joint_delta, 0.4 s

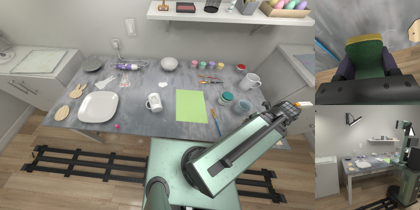R joints 55 12 3 0 -90 -44, 288 -339 97, 0 0 -100, -18 -98 0, 53. Torso joints 570. Base. Head 6 59. Camera 23 177 676, 52 5 -85, 10 -100 0

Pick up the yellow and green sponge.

R500500500500500500498 T513
